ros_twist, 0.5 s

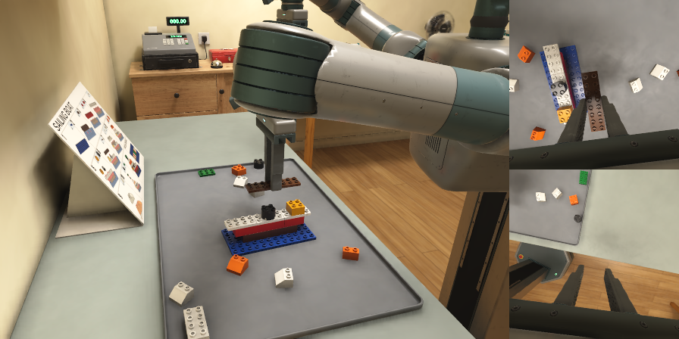R 421 -398 1092, 0 0 -100, 35 -94 0, 43. L 473 25 901, 1 -1 -100, 32 -95 1, 31. Camera 487 804 1295, 3 -91 -42, -100 -4 0

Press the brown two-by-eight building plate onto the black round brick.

right_twist: {linear: {x: 0.000, y: 0.001, z: 0.000}, angular: {x: 0.00, y: 0.00, z: 0.00}}
right_gripper: {position: 0.043}
left_twist: {linear: {x: 0.013, y: 0.125, z: -0.015}, angular: {x: 0.00, y: 0.01, z: 0.06}}
left_gripper: {position: 0.000}
